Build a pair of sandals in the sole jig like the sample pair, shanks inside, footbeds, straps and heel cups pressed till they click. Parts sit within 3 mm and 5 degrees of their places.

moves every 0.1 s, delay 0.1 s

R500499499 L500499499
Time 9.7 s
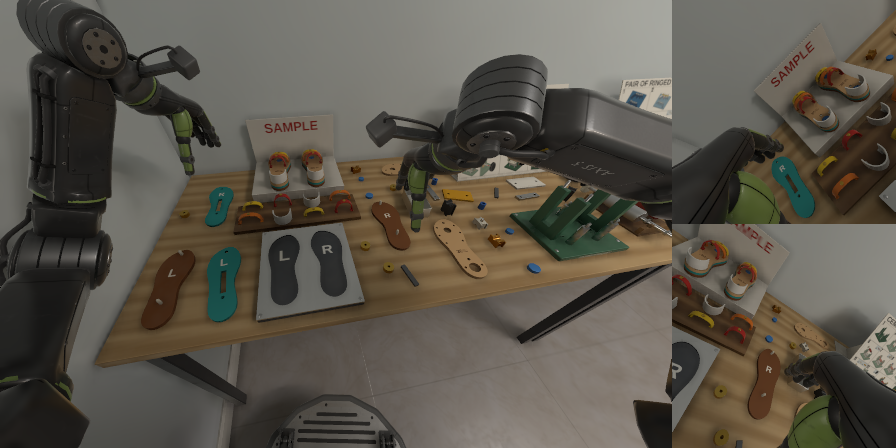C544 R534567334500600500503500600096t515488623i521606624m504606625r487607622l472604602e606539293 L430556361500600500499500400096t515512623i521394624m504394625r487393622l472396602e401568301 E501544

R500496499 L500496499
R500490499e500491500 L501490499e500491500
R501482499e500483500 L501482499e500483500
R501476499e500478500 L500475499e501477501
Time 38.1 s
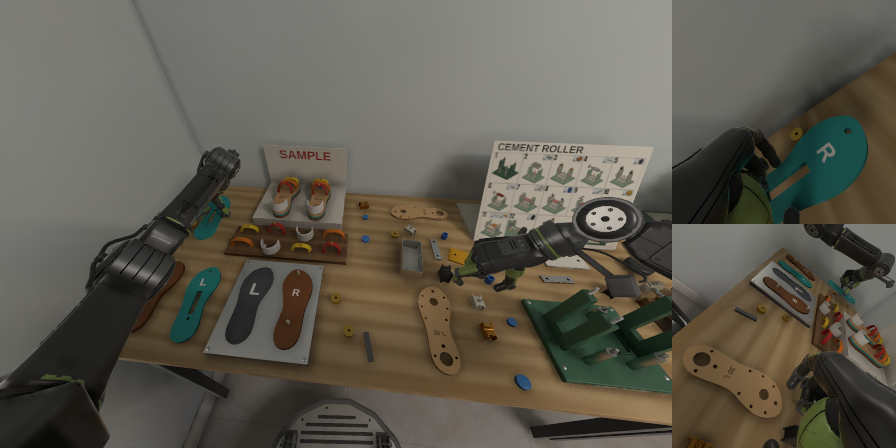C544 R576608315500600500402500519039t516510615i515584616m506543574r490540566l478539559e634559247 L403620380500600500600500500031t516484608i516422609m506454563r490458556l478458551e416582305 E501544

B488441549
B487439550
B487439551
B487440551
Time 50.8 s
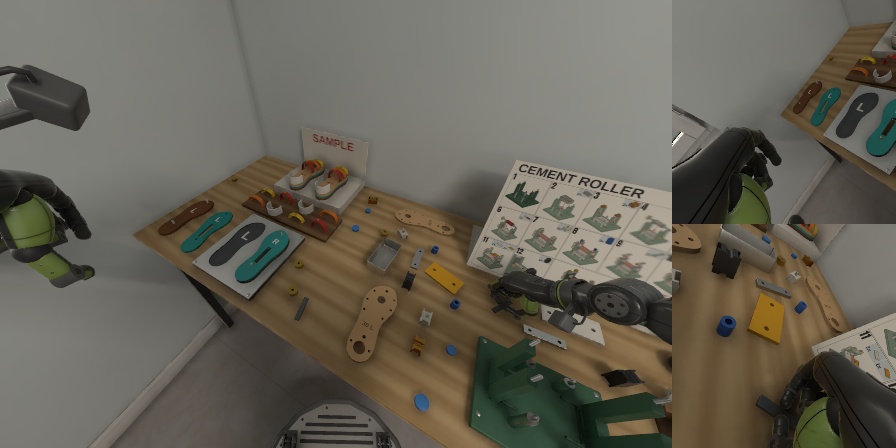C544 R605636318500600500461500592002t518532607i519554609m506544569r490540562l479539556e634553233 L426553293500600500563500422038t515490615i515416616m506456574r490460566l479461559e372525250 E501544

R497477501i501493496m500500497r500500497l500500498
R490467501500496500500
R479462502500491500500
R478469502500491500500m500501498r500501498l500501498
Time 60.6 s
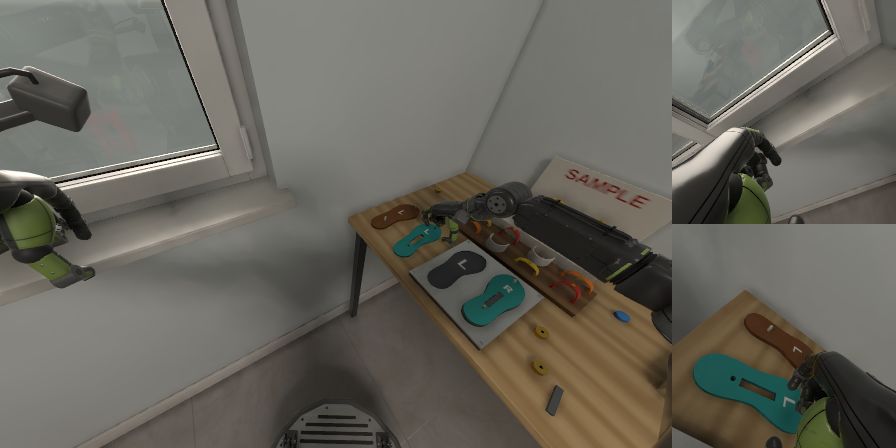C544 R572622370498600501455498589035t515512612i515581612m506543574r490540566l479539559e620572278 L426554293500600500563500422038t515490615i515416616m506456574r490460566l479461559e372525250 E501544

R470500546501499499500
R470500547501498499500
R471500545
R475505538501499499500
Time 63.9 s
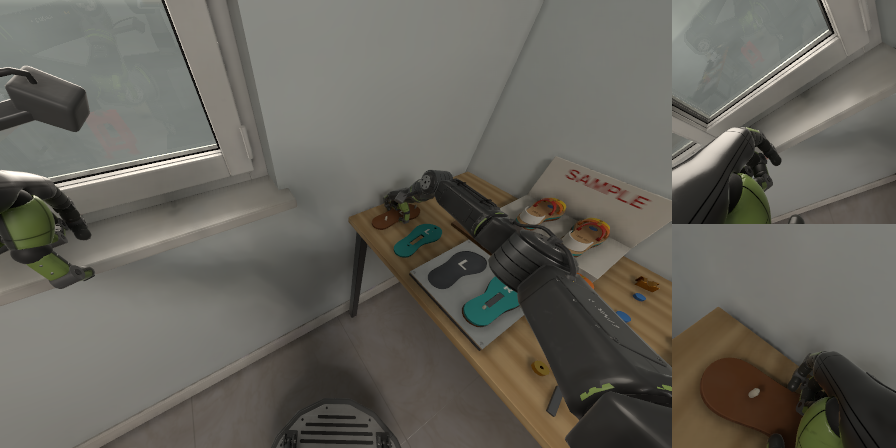C544 R552635400500600499453501588032t516514610i515579610m506543571r490540563l479540557e581578307 L426554293500600500563500422038t515490615i515416616m506456574r490460566l479461559e373525249 E501544

R501484498t500509498i501493498r500501498e508491500
R503473494t500510498i501492498m500500499l500500499
R510469482
R517472470t500511498i501490498m500500499
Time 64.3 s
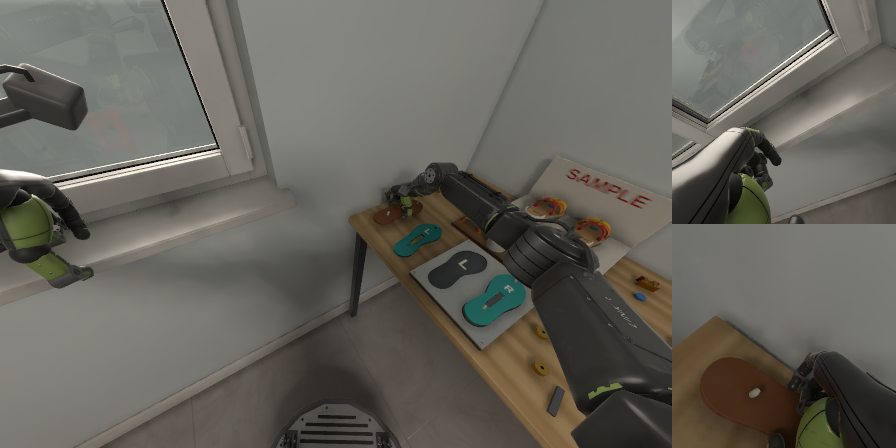C544 R553627398500600500453500588032t515514609i515579610m506544569r490541561l479540556e585574306 L426553293500600500563500422038t515490615i515416616m506456574r490460566l479461559e373525249 E501544

R523484460
R526494455t501513497i502489497m500500499r499500499l500501499
R526499454e543498463
R526500454t501514497i502487497m500501498r500501498l500501499e539495462
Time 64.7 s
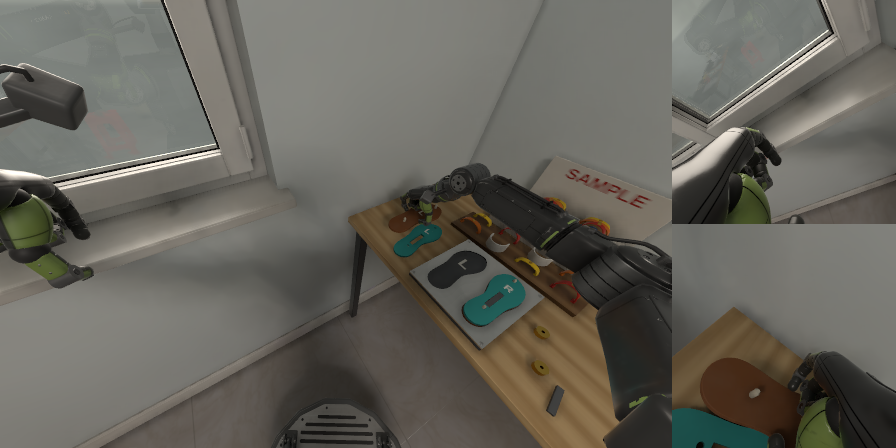C544 R563621381500600501453500588032t515514609i516579610m506544568r490541560l479540555e605573294 L426553293500600500563500422038t515490615i515416616m506456574r490460566l479461559e373525249 E501544

R525500454
R525499454t501515496i501486496l500500499
R526499454
R526500454t501517496i502485496m500500499
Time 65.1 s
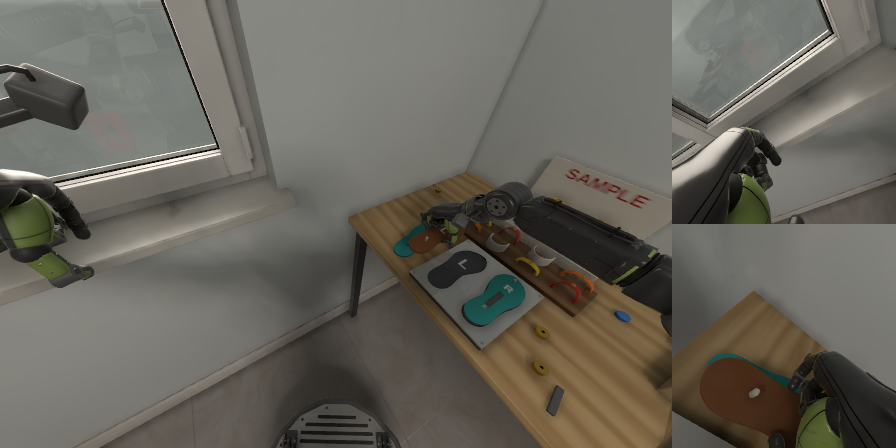C544 R574621361500600501453500588032t516515609i515579610m506544566r490542559l478541554e621570277 L426553293500600500563500422038t515490615i515416616m506456574r490460566l479461559e373525249 E501544

R525502456
R522504461t501518495i502483495m500500499r499500499l501500499
R513511476
R504516491t502519495i503482495m500500499
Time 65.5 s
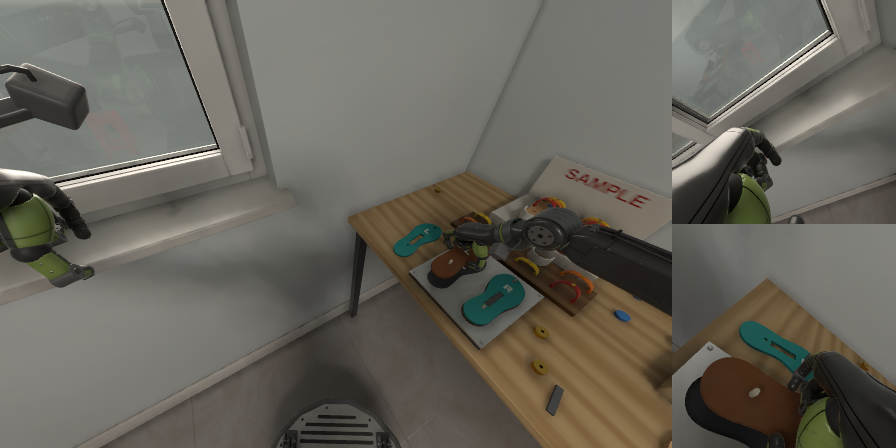C544 R584623344500600501453500588032t516515609i515579610m506544565r490542558l479541553e630566258 L426553293500600500563500422038t515490615i515416616m506456574r490460566l479461559e372525250 E501544

R500512499
Rt501521495i503481494m500500499r500501499l500501499
hold
Rt501522494i503479493m500500499r500501498
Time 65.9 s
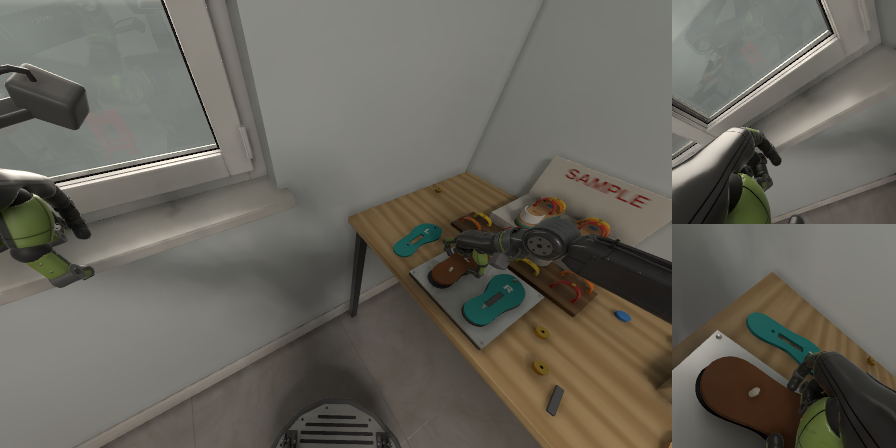C544 R584628343500600500453500588032t516515610i516579610m506544564r490542557l478541552e630566256 L426553293500600500563500422038t515490615i515416616m506456574r490460566l479461559e372525250 E501544

R499499499
R498503500498501498500
R496507501496502496500
R497507501497501497500
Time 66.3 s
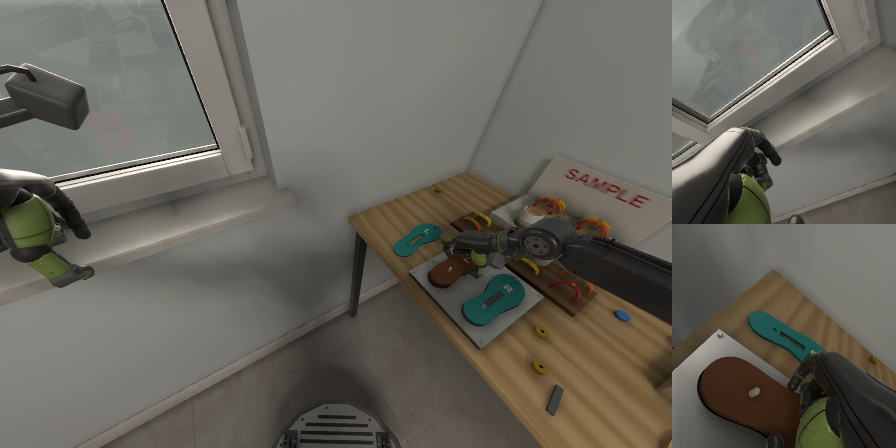C544 R584629343502600498454503589032t516515610i516579610m506544564r490543556l478542552e630567257 L426553293500600500563500422038t515490615i515416616m506456574r490460566l479461559e372525250 E501544

R499506500
R500503499500499499500
R500501499
R500500500500501500500
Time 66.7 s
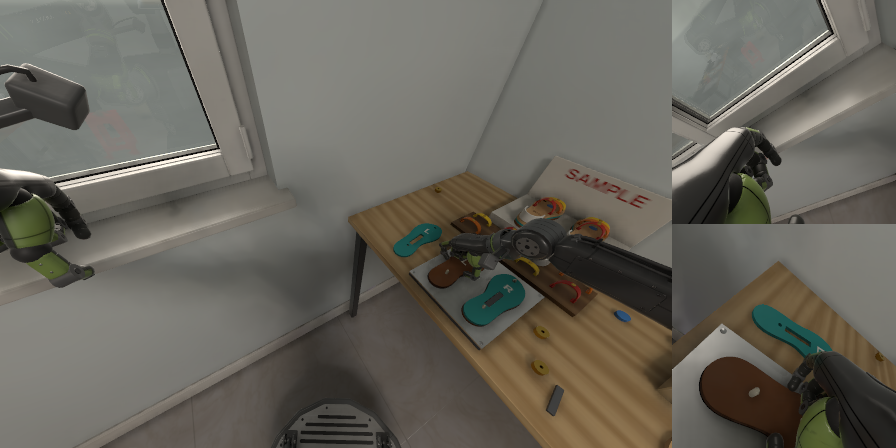C544 R583631343504600496454506588032t516515610i516579610m506544564r490543556l478542552e629568259 L426553293500600500563500422038t515490615i515416616m506456574r490460566l479461559e372525250 E501544

R500500500500502500500
R499500500
Rt501517495i502484495l500500499
R499499499500499500500t500506499i500494499l500500499
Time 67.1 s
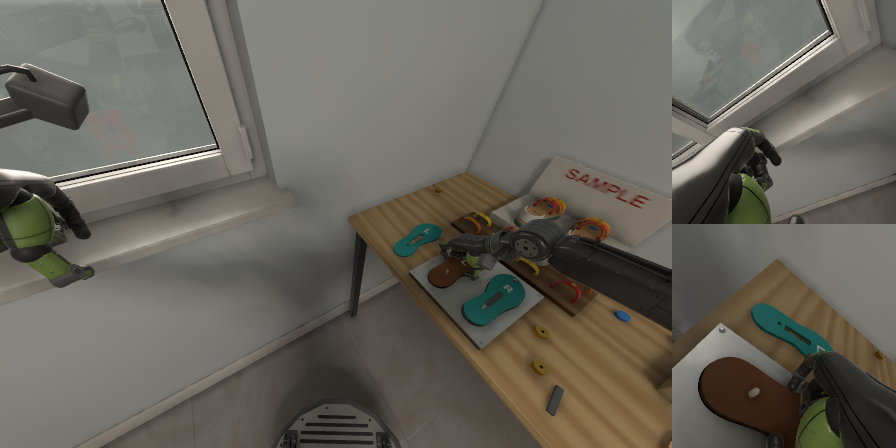C544 R583632343504600496455506589032t516515610i516579610m506544564r490543556l478542552e629568259 L426553293500600500563500422038t515490615i515416616m506456574r490460566l479461559e373525250 E501544

R500498499t500499502i500501502l500500501
R500494500t500497505i500503506l500500501
R500490500t499498504i500503505
R500488499t500498503m500500502r500499502l501500501
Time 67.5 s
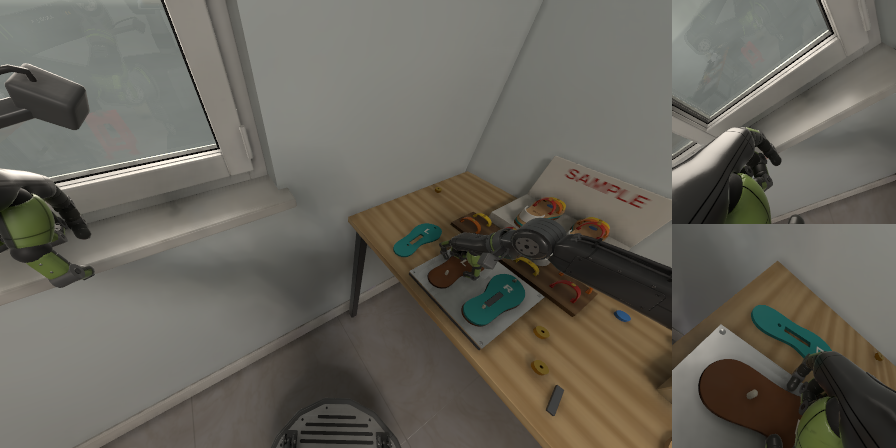C544 R583631343504600496454506589035t516513613i515581614m506544564r490543556l478542552e629568259 L426553293500600500563500422038t515490615i515416616m506456574r490460566l479461559e373525250 E501544

R500487499t500498501i500502501m500499505l500500503
R500491500t500498501m500500506r500498506l501498504
R500496500m500500506r500499503l500499503
Rt499499500m500500506r500497504l501498504
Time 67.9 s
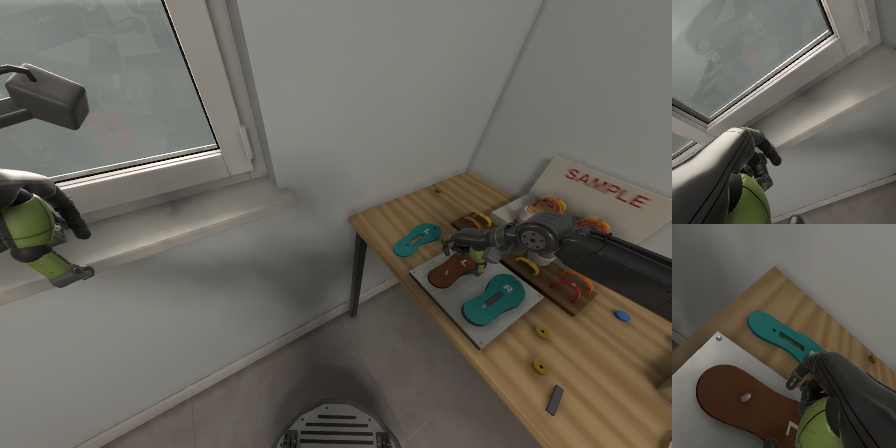C544 R583627343504600496454506589038t516510615i515583616m506544569r490541560l478541555e630567259 L426553293500600500563500422038t515490615i515416616m506456574r490460566l479461559e373525250 E501544

Rr500498503
Rr500499503l501499503
hold
Rr500501502
R499499500
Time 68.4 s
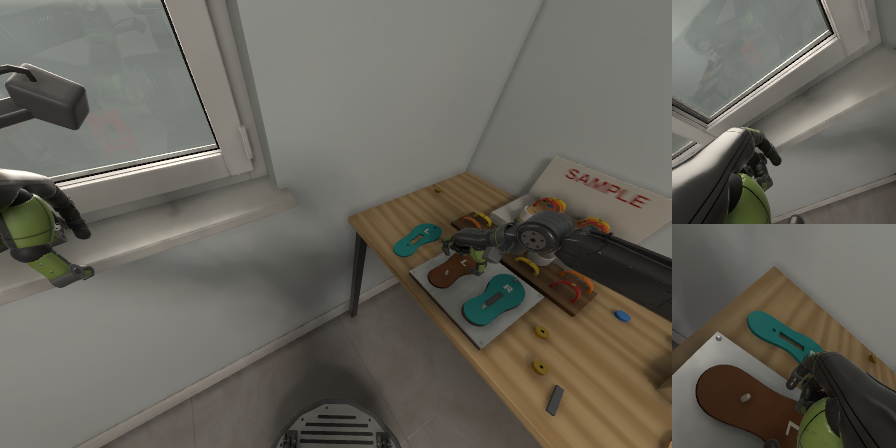C544 R583627343504600496454506589039t515510615i515584616m506544574r490539564l479539559e630567259 L426553293500600500563500422038t515490615i515416616m506456574r490460566l479461559e373525250 E501544

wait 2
Rr500500501
hold
R498492502t500502498i500499500
R495479508501499501500t500508499i500493499m500500499r500500499l500500499e498494508
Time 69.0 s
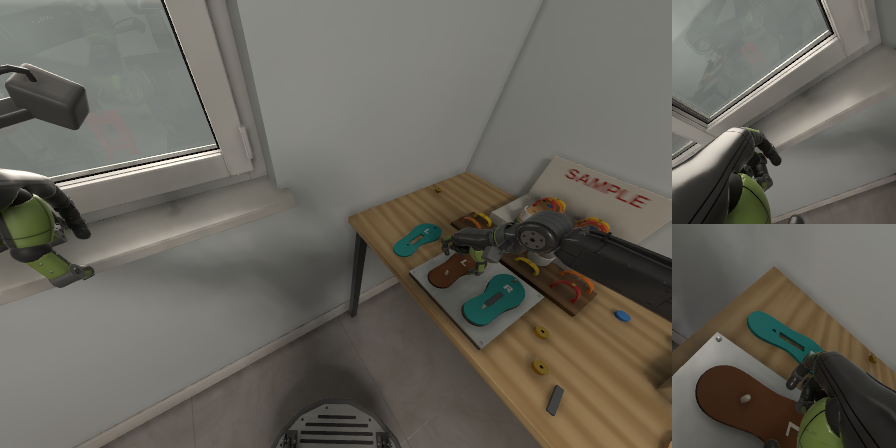C544 R583627343504600496454506589039t515510615i515584616m506544574r490540566l479539559e629567259 L426553293500600500563500422038t515490615i515416616m506456574r490460566l479461559e373525250 E501544

R488475518501497501500t500502497i500498495m500500501r500501500l500500501
R481484528501495501500t500505500i500495499m499500500r500500499l501500500
R476493536501493501500t501512497i502488497m500500497r500501498l501500498
R474498539501493502500t500501500i500498500m500499500r500499500l501500500
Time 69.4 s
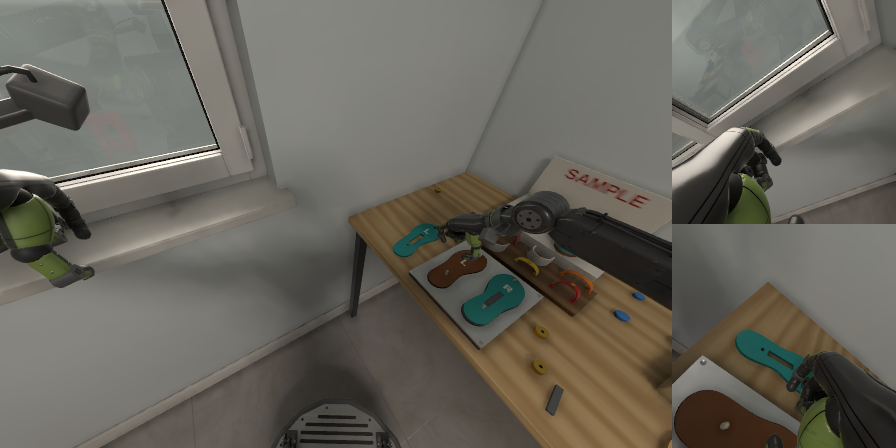C544 R578619351503600497451504587032t515514613i515579613m506544574r490540566l479539559e627567267 L426553293500600500563500422038t515490615i515416616m506456574r490460566l479461559e373525250 E501544

R475500538502494502500t501505499i501495497m500500498r500500498l500500499
R475503537502494501500t500491499i499510499m500500502r500500502l500500502
R481509529502495501500i499507499l500500501
R489519516502497501500
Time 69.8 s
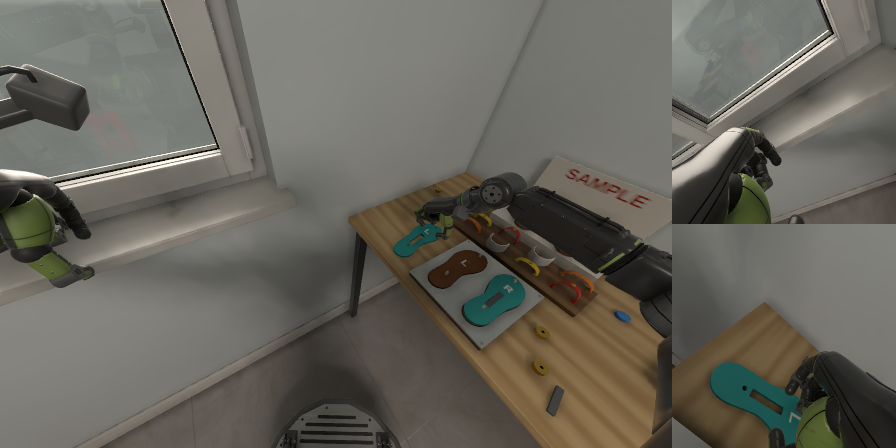C544 R567619368501600498442502581024t516519612i516574612m506543572r490540564l479539558e616571283 L426553293500600500563500422038t515490615i515416616m506456574r490460566l479461559e373525249 E501544

R496520505
hold
hold
hold
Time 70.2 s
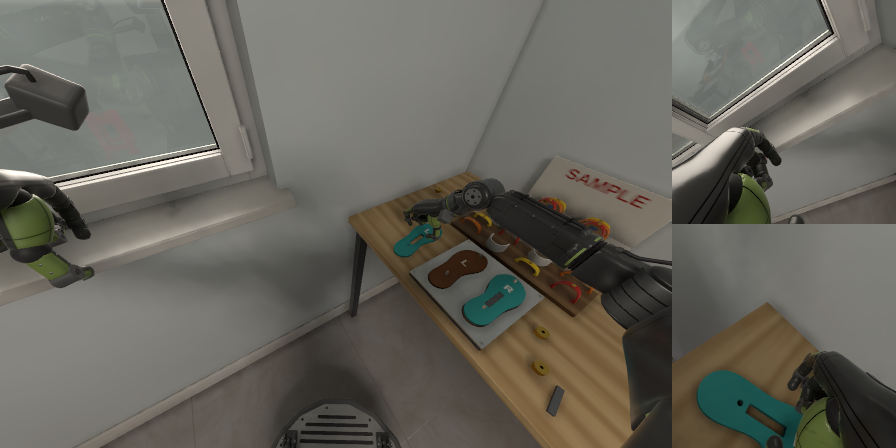C544 R564626373500600500440500580034t516513611i515581611m506543574r490540566l479539560e612575286 L426553293500600500563500422038t515490615i515416616m506456574r490460566l479461559e373525249 E501544

hold
R500513499
R499525498e497507501
R499523498
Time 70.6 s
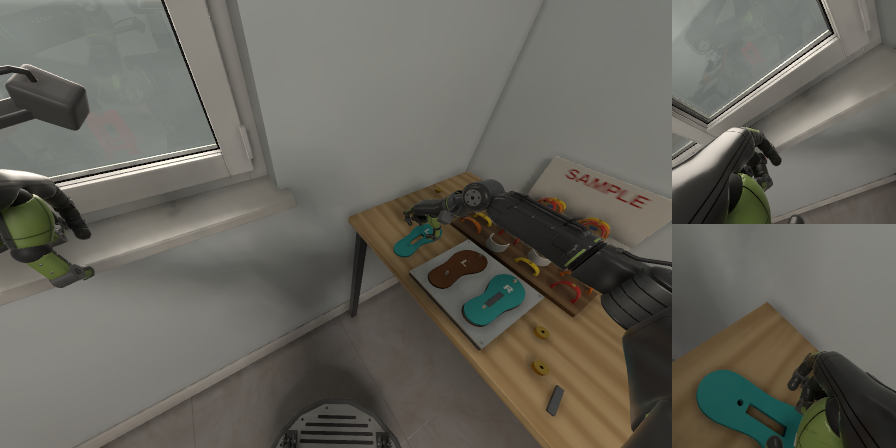C544 R564628373500600500440500580034t516513611i515581611m506543574r490540566l479539560e612576286 L426553293500600500563500422038t515490615i515416616m506456574r490460566l479461559e373525250 E501544

R500514499
R500507499
hold
hold
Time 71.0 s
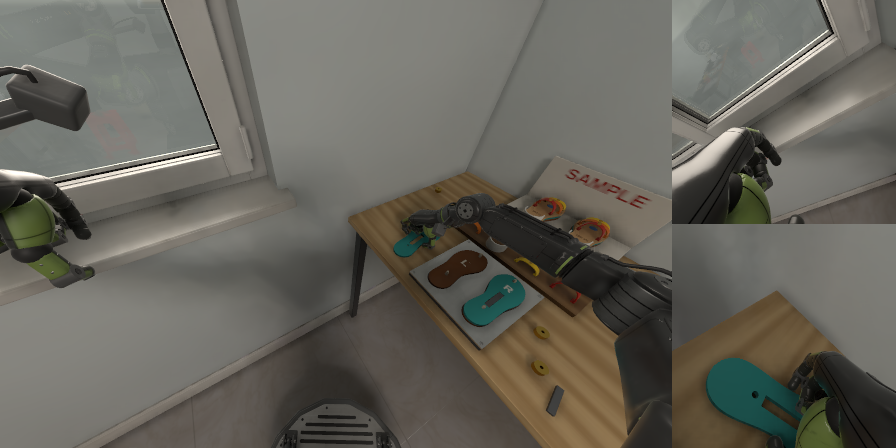C544 R564636372500600500440500580034t516513611i515581611m506544574r490540566l479539560e611578286 L426553293500600500563500422038t515490615i515416616m506456574r490460566l479461559e373525249 E501544

Rt500505496i501495496
hold
Ri500499498
Rt499502502i500497501r500500499l500500499
Rt499502502i500495501m500500497r500500497l500500498
Rt500504500i501493498l500500497
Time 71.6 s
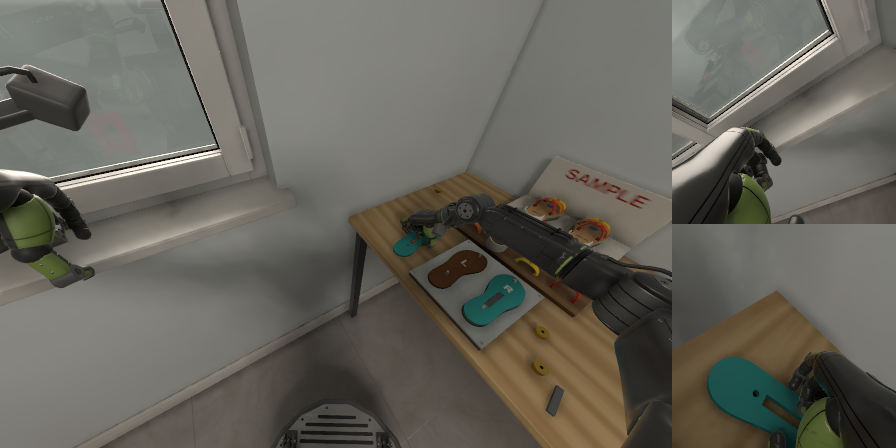C544 R564636372500600500440500580030t516516608i516579609m506544574r490540566l479539559e611578286 L426553293500600500563500422038t515490615i515416616m506456574r490460566l479461559e373525250 E501544

Rt501505498m500500497r500500497
Rt501506498i501493497m500500497r500500497l501501498
Rt501507498i501493497m500500497l501501498
Rt500508498m500500497r500501498
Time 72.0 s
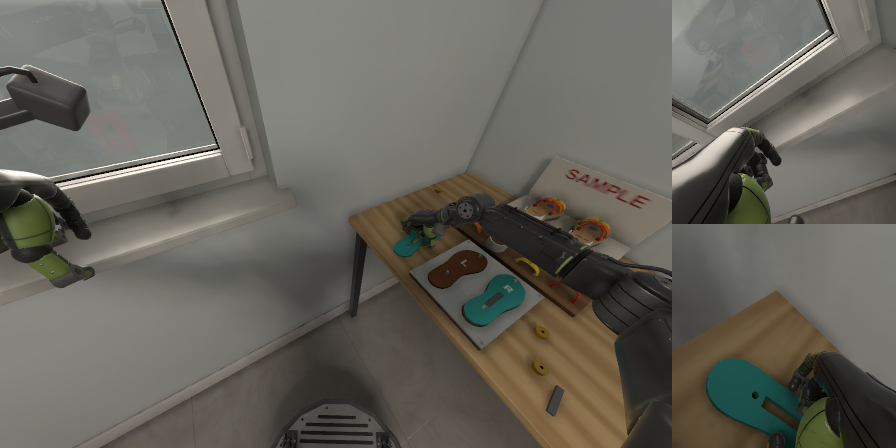C544 R564636372500600500440500580031t516515609i516578609m506544570r490540562l479539556e611578286 L426553293500600500563500422038t515490615i515416616m506456574r490460566l479461559e373525250 E501544

R500497499t500509498i501492497m500500497r500501498l500501498
R501493499
R501482498t500510498i501490497m500501498r500501498l500501498
R503472494
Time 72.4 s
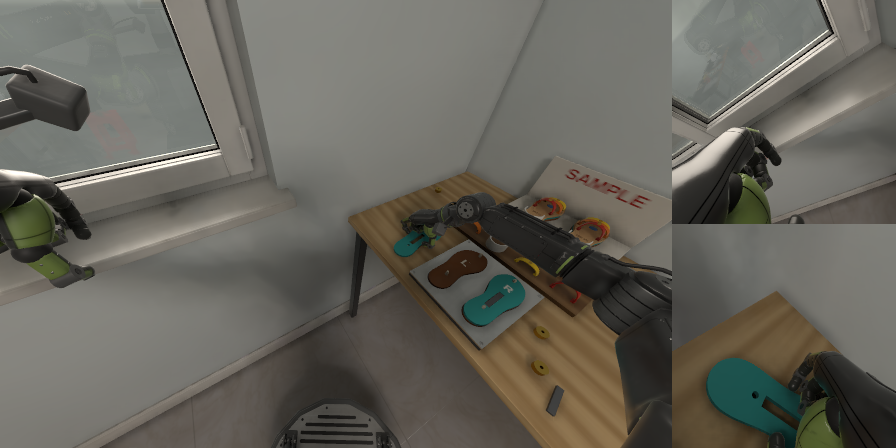C544 R564635372500600500440500580031t516515608i516578608m506544566r490541560l479541554e611578286 L426553293500600500563500422038t515490615i515416616m506456574r490460566l479461559e373525249 E501544

R511468482500502500500t501512498i502489497m500501498r500501498
R519470469500504500500
R526480460500506500500t501513497i502488496m500500498r499501498l500500499
R529490455499506500500
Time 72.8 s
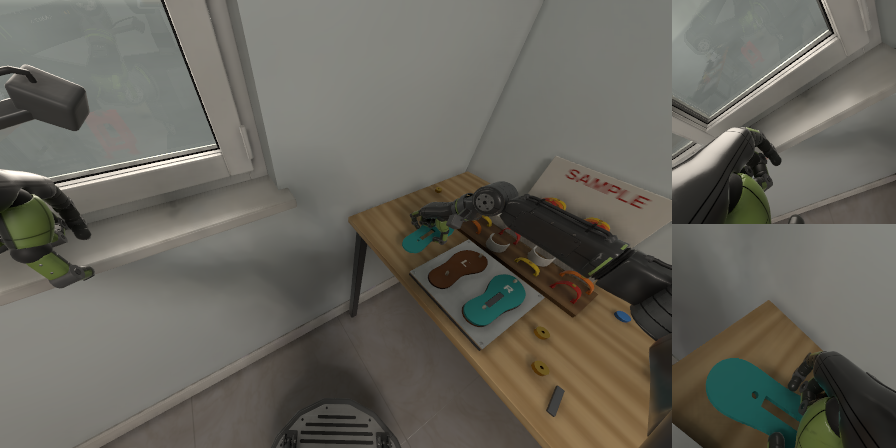C544 R569623365500600500442500582031t516515609i516578608m506545564r490542558l479541553e619572279 L426553293500600500563500422038t515490615i515416616m506456574r490460566l479461559e373525249 E501544

R529496454499506500500
R526497458500505501500
R517504471499503501500
R508510485499502500500
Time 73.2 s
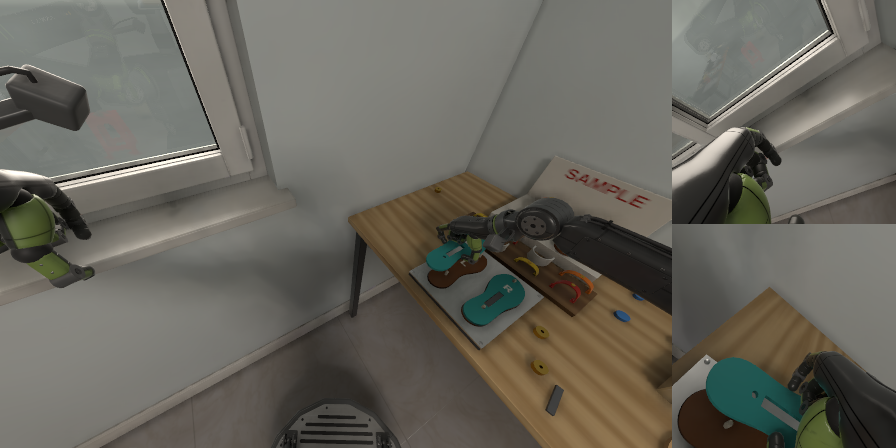C544 R581620346500600501450499587031t516515609i516578608m506545563r490543557l478541552e629566260 L426553293500600500563500422038t515490615i515416616m506456574r490460566l479461559e372525250 E501544

R502509495
hold
hold
hold
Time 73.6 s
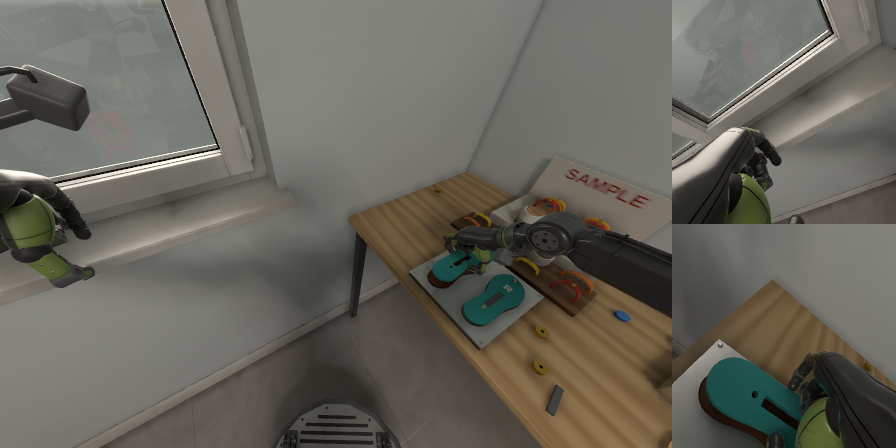C544 R583623342500600500452500587031t516515609i516578608m506545563r490543557l478541552e631566256 L426553293500600500563500422038t515490615i515416616m506456574r490460566l479461559e372525250 E501544

R500502500499499500500
R499506501498498499500
R499507501
R499506500
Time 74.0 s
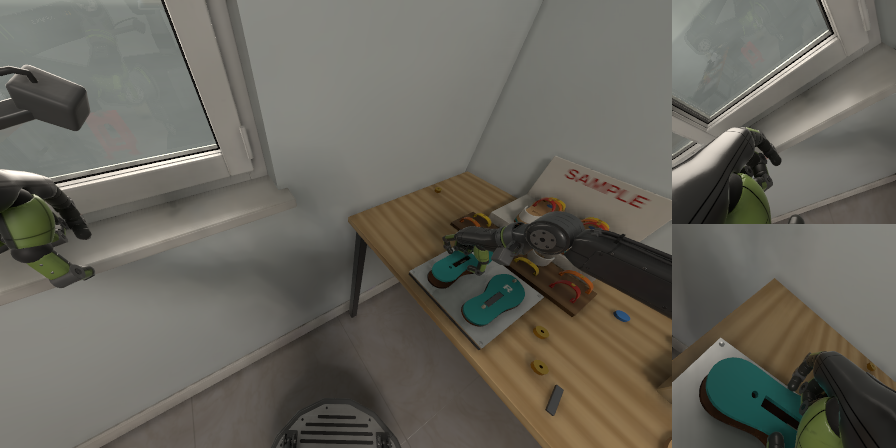C544 R583625343501600499450502587031t516515609i516578608m506545563r490543557l478541552e630566257 L426553293500600500563500422038t515490615i515416616m506456574r490460566l479461559e372525250 E501544

R500504499500499500500
R500503499
R500502500500501500500
R500501500500503500500
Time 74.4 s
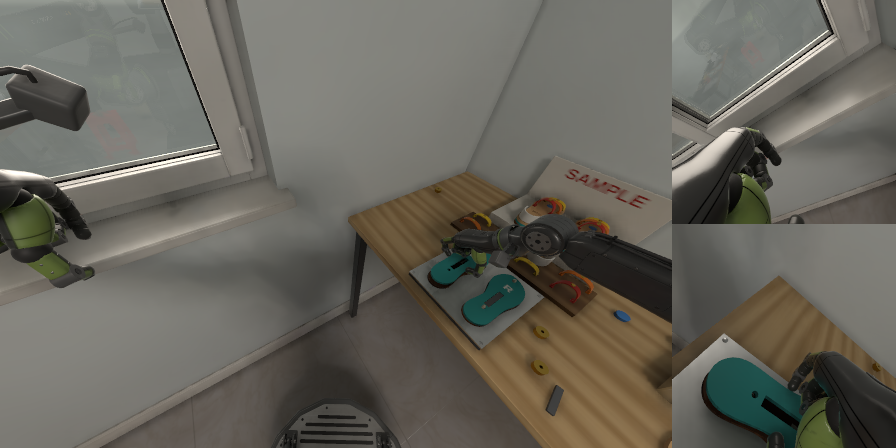C544 R583627343501600498449502586031t516515609i516578608m506545563r490543557l478541552e630567258 L426553293500600500563500422038t515490615i515416616m506456574r490460566l479461559e372525250 E501544

R500503500500501500500
R500505499
R499505499500499500500
R499504500t500510498i501491498l500500499
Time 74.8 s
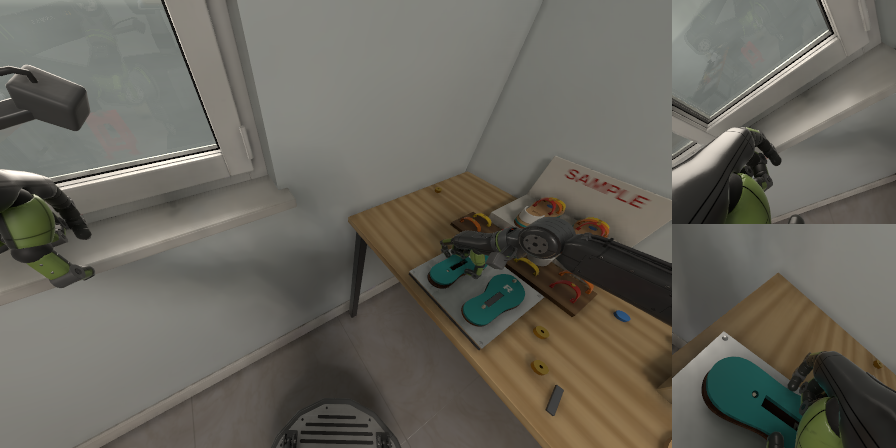C544 R583629343501600498451502587031t517515609i516578608m506545563r490543557l478541552e630568258 L426553293500600500563500422038t515490615i515416616m506456574r490460566l479461559e373525250 E501544

Rt500503499i500497499
R500499499t500499502i500501502l500500501
R500494499t500496505i500503505l500500501
R500490500t500495506i500504506
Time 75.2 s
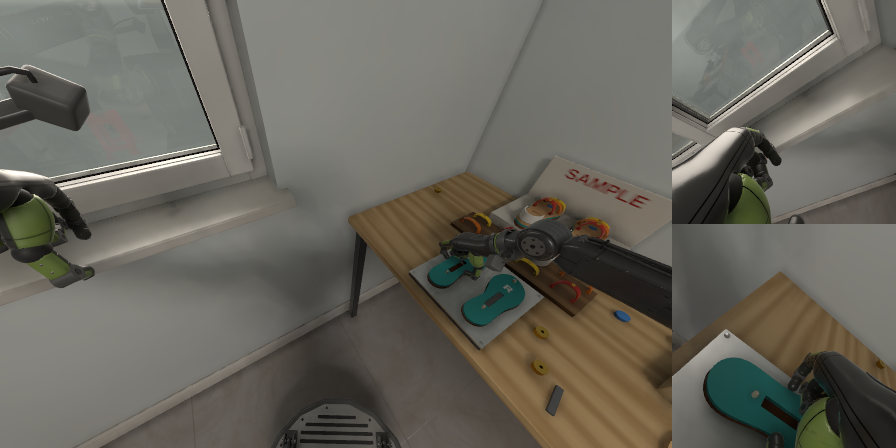C544 R583630343501600498450502587031t517515609i516578609m506545563r490543557l478541551e630568258 L426553293500600500563500422038t515490615i515416616m506456574r490460566l479461559e372525250 E501544

R500487500t499497503i499504505m500499504r500500502l500500502
R500487499t499498501m500500506r500500504l501498505
R500491500m500500506r500498506
R500496500m500500506r500500504l500500503
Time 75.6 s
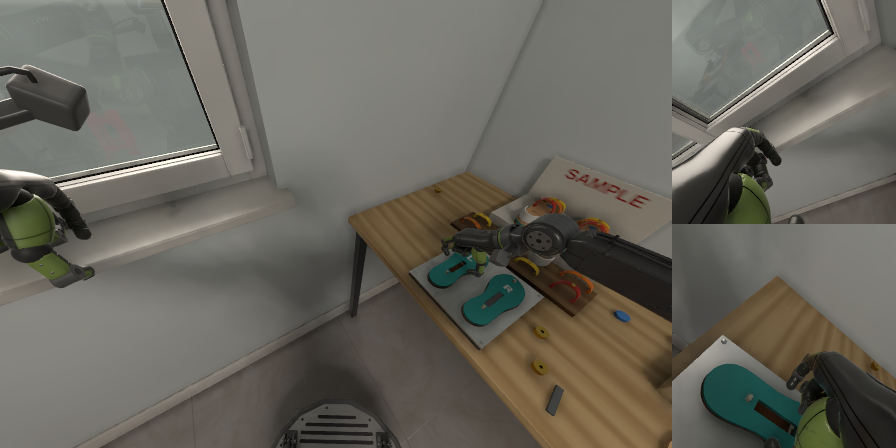C544 R583625343501600498450502587038t516511614i515583615m506544567r490543559l478541554e630567257 L426553293500600500563500422038t515490615i515416616m506456574r490460566l479461559e372525250 E501544

Rm500499505r500500502l500500502
Rr500500502
R500498498t500504496i501495492m500500502r500498503l501499502
R503489489500499500500t501512492i502489492
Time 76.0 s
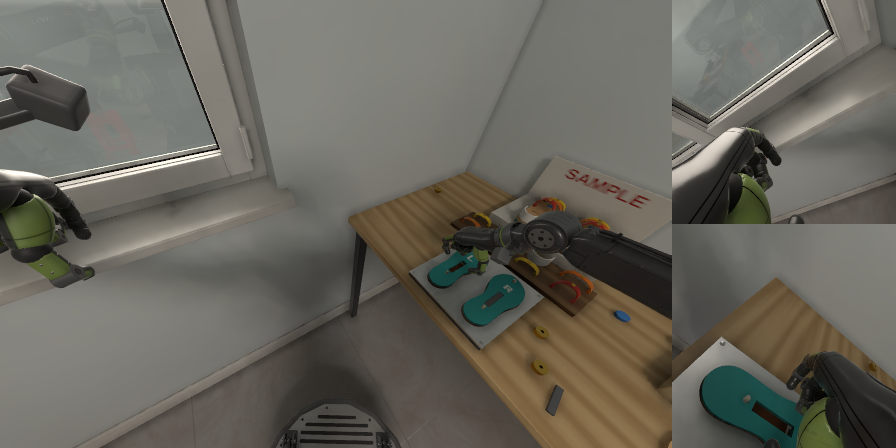C544 R583625343501600498450502587038t516510614i515583616m506543573r490542563l478540558e630566257 L426553293500600500563500422038t515490615i515416616m506456574r490460566l479461559e372525250 E501544

R507480479t501512493i501489494
R511485467501498500500t501509496i501490498
R514496457501497501500t501508499i500495500
R516501453500497501500t501506500i501495500
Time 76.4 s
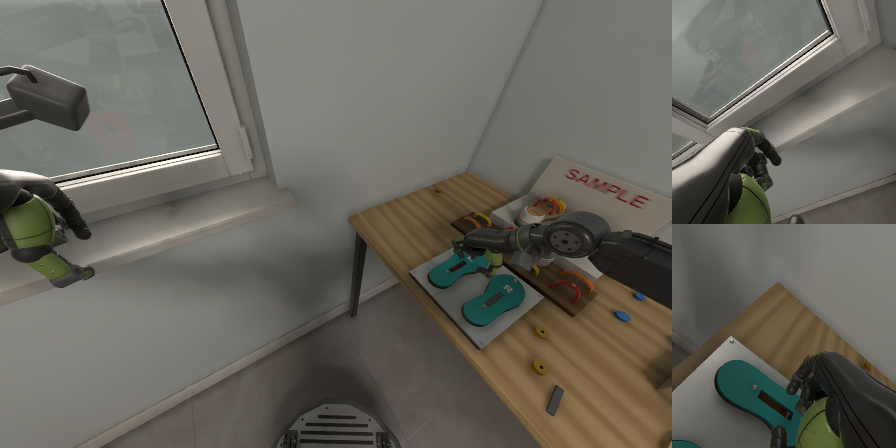C544 R586619334501600499449502586020t516522607i517571608m506544574r490540566l478539559e633561248 L426553293500600500563500422038t515490615i515416616m506456574r490460566l479461559e373525250 E501544

R516502453499496500500t500497499i500499499
R515502453499496500500t500500499i501494498m500500498r500500498l501500499e498475456
R515502454500497501500i500498500m500500501r500500501l500500501e494475456
R515502454500497501500i500499501m500500501e491477456
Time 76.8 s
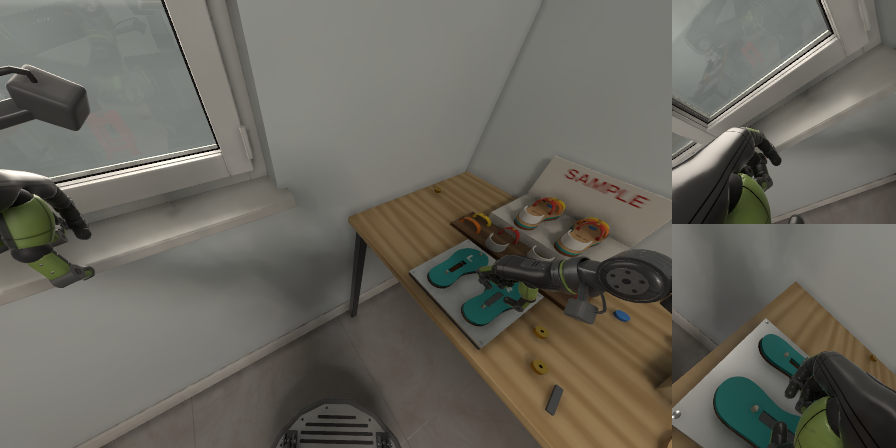C544 R593620314501600499444501583016t517524606i517567607m506544574r490540565l479539559e634550229 L426553293500600500563500422038t515490615i515416616m506456574r490460566l479461559e372525250 E501544

R515502454500497500500t500500501i500500501m500500501r500500501l500500501
R516501455500497500500t501504499i501495498m500500498r500500498l501500499
R516502454500496501500t501502501i500501500m499500500r501500500l501500500
R515502454500496501500t500502500i499501500m500500501
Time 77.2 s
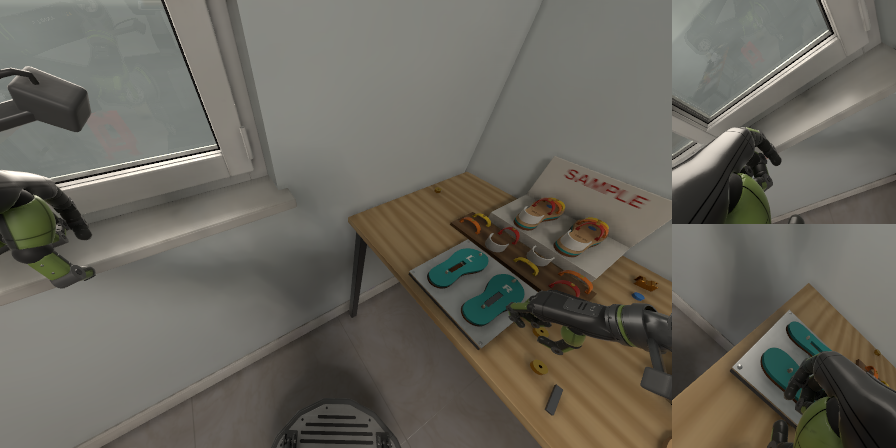C544 R600621293501600500441500581012t517527606i518564607m506543574r490540566l478539560e628540210 L426553293500600500563500422038t515490615i515416616m506456574r490460566l479461559e372525250 E501544

R514503457500496500500i499503501r500500501
R511510468
R507516481
R504512492499499500500
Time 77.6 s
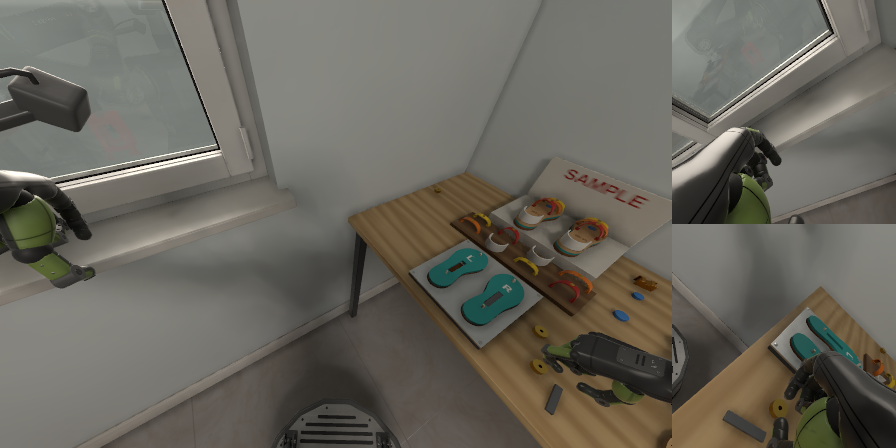C544 R606624275500600501437499578011t517529606i517566608m506543575r490540566l479539560e620539194 L426553293500600500563500422038t515490615i515416616m506456574r490460566l479461559e372525251 E501544

hold
R500500501
hold
hold
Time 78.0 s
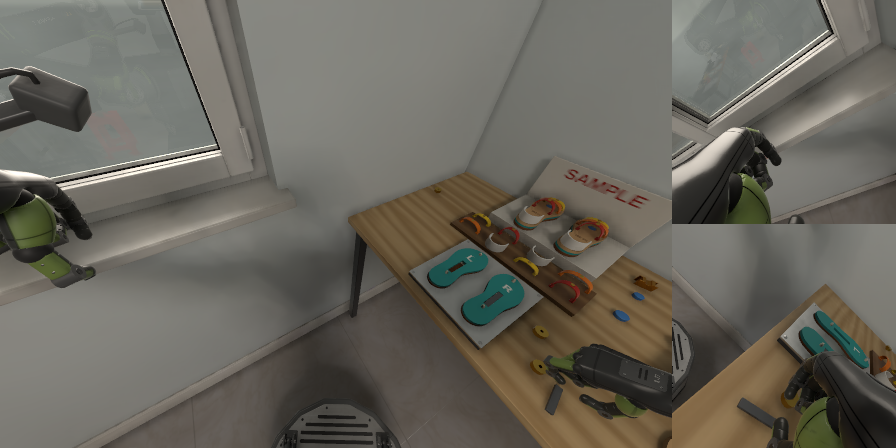C544 R607627273500600500436500577011t517529606i517566608m506543575r490540566l479539560e620540193 L426553293500600500563500422038t515490615i515416616m506456574r490460566l479461559e372525250 E501544

hold
R500499502
hold
hold
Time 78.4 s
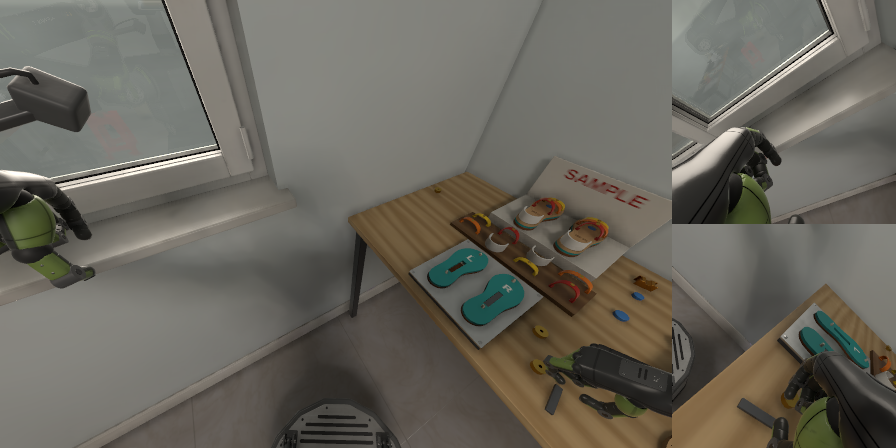C544 R607627273500600500436500577011t517529606i517566608m506543575r490540566l479539560e620540193 L426553293500600500563500422038t515490615i515416616m506456574r490460566l479461559e372525250 E501544

hold
R497513498
R494525495
R495523496
R498516499500499500500
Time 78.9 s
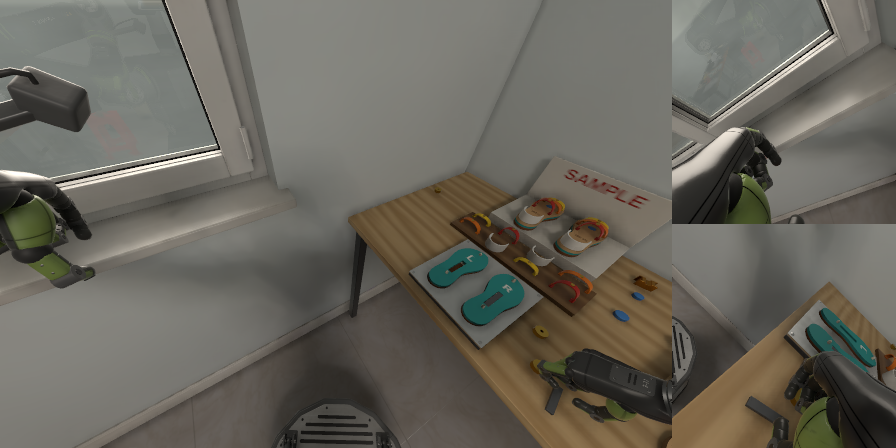C544 R606632272500600500436500577011t517529606i517566608m506543575r490540566l479539560e621541195 L426553293500600500563500422038t515490615i515416616m506456574r490460566l479461559e372525250 E501544

hold
R500502501
hold
Rt500505500i500495500
hold
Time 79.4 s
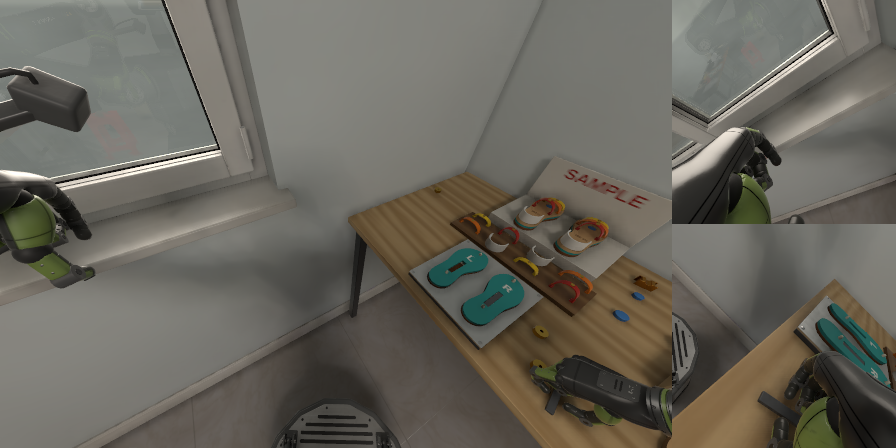C544 R605637271500600500436500577011t517529606i517566608m506543575r490540566l479539560e622543196 L426553293500600500563500422038t515490615i515416616m506456574r490460566l479461559e372525250 E501544

hold
Ri500495500
Ri500495500
Rt500497500i500495500
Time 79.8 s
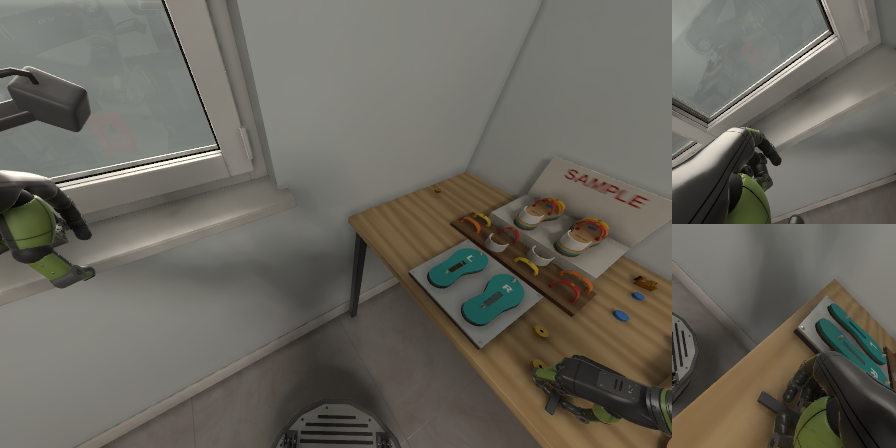C544 R605637271500600500436500577003t517534606i518561608m506543575r490540566l479539560e622543196 L426553293500600500563500422038t515490615i515416616m506456574r490460566l479461559e372525250 E501544

Rt500496500i500495500
Ri500495500
Ri501495499
Rt500503499i500498498m500500499l500500499
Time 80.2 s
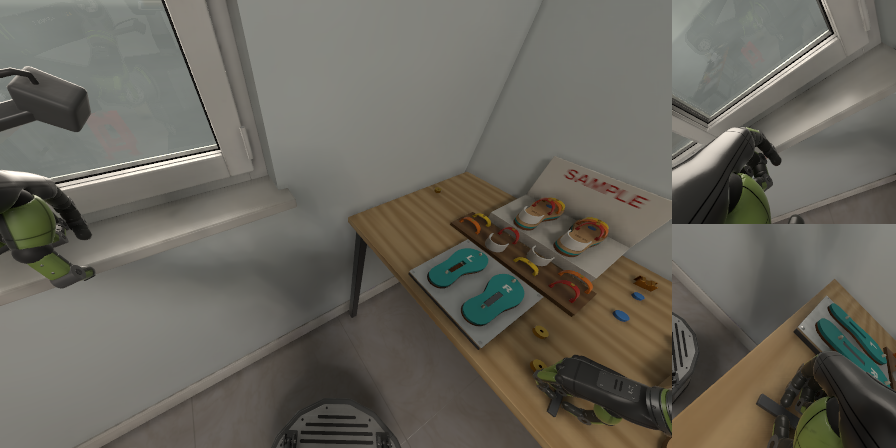C544 R605637271500600500436500577003t517530606i519555608m506543575r490540566l479539560e622543196 L426553293500600500563500422038t515490615i515416616m506456574r490460566l479461559e372525250 E501544

Rt501506498i501497497m500500497r500500497l500500498
Rt501507498l501500497
Rt501504498i501495497m500500497r500500497
Rt500503498m500500497r500500497l501501497
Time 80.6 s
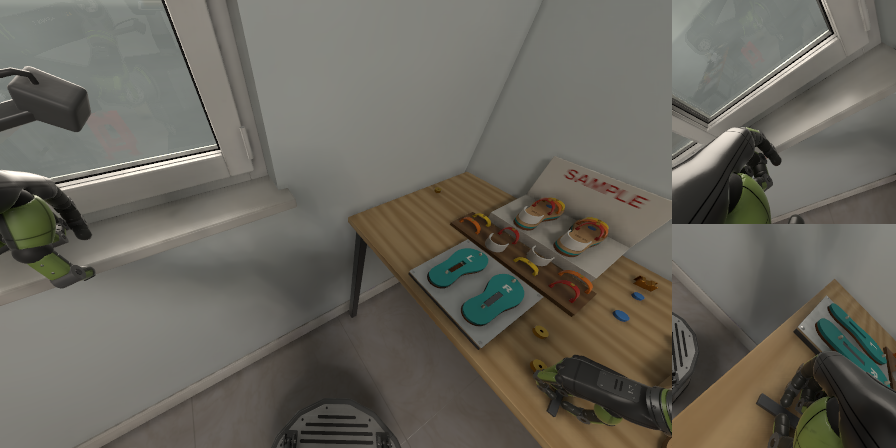C544 R606637271500600500436500577001t518533607i519556608m506543572r490540564l479539557e622543196 L426553293500600500563500422038t515490615i515416616m506456574r490460566l479461559e372525250 E501544

R499499501m500500497r500500497
R499497501m500500497r500500497l500500498
R500489502m500500497r500500497l500500498
R499476504
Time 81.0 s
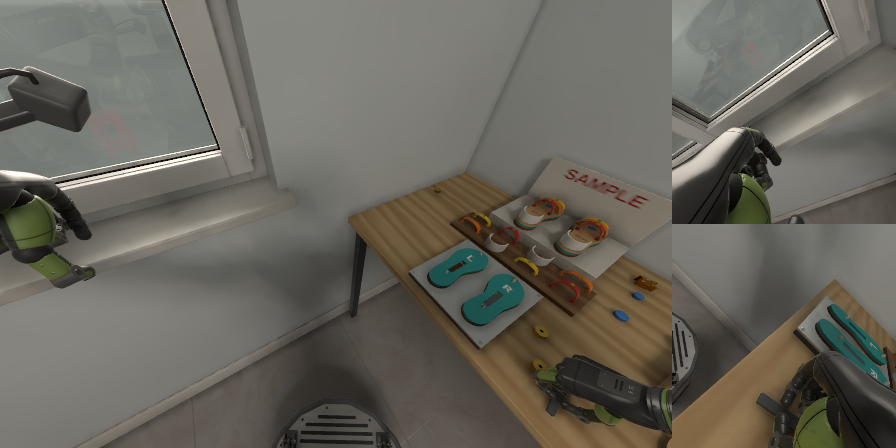C544 R605636271500600500436500577001t518533607i519556608m506544569r490540561l479540555e622543196 L426553293500600500563500422038t515490615i515416616m506456574r490460566l479461559e372525250 E501544

R496470514500501500500m500500497r500501497l500501498
R491473530500503500500
R487482544499504500500m500500497l500501498
R485492551499504500500
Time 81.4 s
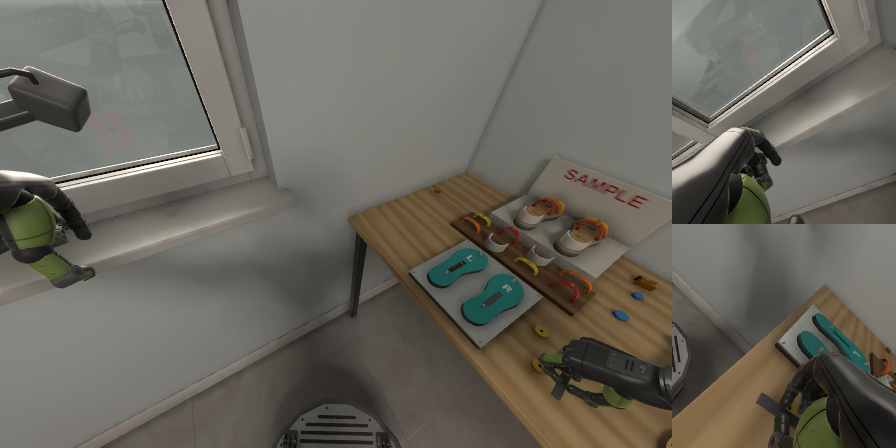C544 R604625278500600501438500578001t518533607i519556608m507544565r490540558l479540553e622539198 L426553293500600500563500422038t515490615i515416616m506456574r490460566l479461559e373525251 E501544

R485497554500504500500m500501498r500501499l500501499
R484499554500504500500
R484498554501505500500
R484498553501505500500i501495497r499502499
